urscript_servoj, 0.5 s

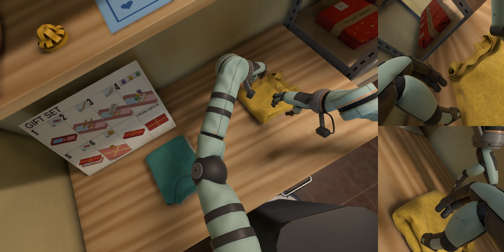R joints 57 35 -42 113 63 -91 63, 521 -28 93, 12 7 -99, 83 54 14, 36, tips 13 15 104, 18 64 105, 4 64 105. L joints 74 23 -35 57 96 -75 -13, 655 9 96, 6 -12 -99, -40 90 -14, 36, tips 13 -15 104, 18 -64 105, 3 -64 105. Torso joints 198. Base. Camera 327 251 655, 38 7 -92, -25 -95 -17
servoj([1.0013, 0.6192, -0.7418, 1.9801, 1.0957, -1.5862, 1.1054]) # right
rq_move(140) # right
set_thumb([0.013, 0.015, 0.104]) # right
set_index([0.018, 0.064, 0.105]) # right
set_middle([0.004, 0.064, 0.105]) # right
servoj([1.2983, 0.4035, -0.6127, 1.0020, 1.6840, -1.3138, -0.2313]) # left
rq_move(140) # left
set_thumb([0.013, -0.015, 0.104]) # left
set_index([0.018, -0.064, 0.105]) # left
set_middle([0.003, -0.064, 0.105]) # left
set_torso([0.198])
set_base([0.000, 0.000, 0.0000])

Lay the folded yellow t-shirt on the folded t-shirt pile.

servoj([1.0104, 0.5727, -0.7599, 1.9766, 1.0434, -1.6832, 1.2565]) # right
rq_move(139) # right
set_middle([0.004, 0.065, 0.105]) # right
servoj([1.2910, 0.4116, -0.6054, 1.0000, 1.6987, -1.3249, -0.2507]) # left
rq_move(171) # left
set_thumb([0.013, -0.025, 0.103]) # left
set_index([0.018, -0.056, 0.104]) # left
set_middle([0.003, -0.061, 0.104]) # left
set_base([0.000, 0.000, -0.0004])
